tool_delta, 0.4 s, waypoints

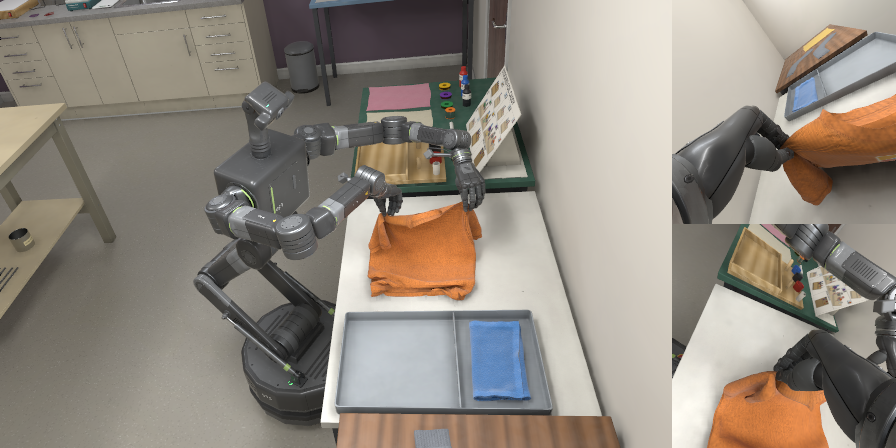R 14 1119 1480, 0 100 0, 47 0 88, 0, tips 14 43 125, 22 51 126, 2 52 126, -13 47 122, -28 49 109. L 274 1116 1456, 3 94 -33, -14 33 93, 0, tips 15 -39 125, 22 -51 126, 5 -49 126, -13 -47 121, -27 -49 110. Base. Camera 1305, -8 61 79, 99 13 0

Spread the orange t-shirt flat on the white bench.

R512531534500500500500t506536480i496478489m503488493 L490542522496499500500t504464481i497520490m500512493r500500500l500500500 B500500500
